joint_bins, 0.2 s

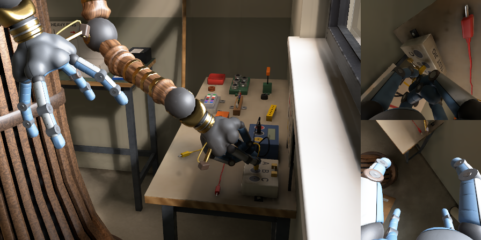R joints -16 -10 21 136 18 -110 65, 476 -228 1179, 28 21 -94, 49 -87 -5, 195, tips 0 -110 179, 109 0 179, 0 109 179, -109 0 179. L joints -44 10 29 70 -50 -58 76, 707 188 924, 55 46 -70, -51 -47 -72, 0, tips 0 -25 139, 9 -12 175, 0 24 98, -10 -14 175. Torso joints 699. Camera 1108 -756 1507, -52 75 -40, 83 55 -4

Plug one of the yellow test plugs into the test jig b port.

128 128 128 128 128 128 128 255 128 128 128 128 128 128 128 128 128 128 128 128 128 128 128 127 127 129 129 0 128 128 128 128 128 128 128 128 128 128 128 128 128
